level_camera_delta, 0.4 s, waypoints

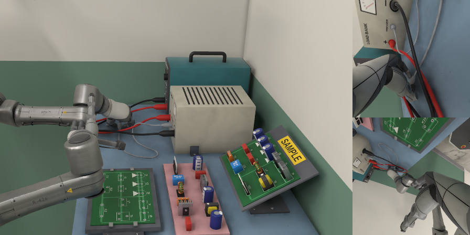R -215 498 1142, -4 -47 88, -31 84 44, 104, tips 9 -10 133, 25 112 135, 7 113 135, -11 113 131. L -177 716 1527, -7 74 67, -99 0 -11, 9, tips 17 -33 123, 18 -69 124, 7 -47 80, -11 -43 71. Base. Camera 723, 2 40 91, 100 -4 0

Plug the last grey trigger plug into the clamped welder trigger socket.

R500500500500500500500i500500500r500500500 L499503500500500500491t501496500i501506500m500500500r500500500 B500500500
